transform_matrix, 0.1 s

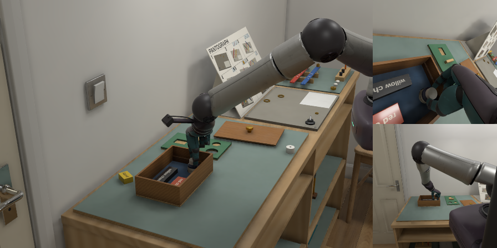R 602 126 68, -1 0 -100, 42 -91 0, 14, tips 15 26 124, 15 66 125, 7 45 62, -10 43 56, -22 42 51. Base. Camera 266 1434 768, 24 -88 -40, -97 -26 -2
matrix: 0.907 0.420 -0.005 0.602 0.420 -0.907 0.002 0.126 -0.004 -0.004 -1.000 0.068; gripper: 0.014; thumb: 0.015 0.026 0.124; index: 0.015 0.066 0.125; middle: 0.007 0.045 0.062; ring: -0.010 0.043 0.056; little: -0.022 0.042 0.051
base: 0.000 0.000 0.000

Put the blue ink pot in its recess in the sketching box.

matrix: 0.908 0.420 -0.005 0.602 0.420 -0.908 0.002 0.126 -0.004 -0.004 -1.000 0.074; gripper: 0.016; thumb: 0.015 0.025 0.124; index: 0.016 0.066 0.125; ring: -0.011 0.043 0.056; little: -0.021 0.041 0.051
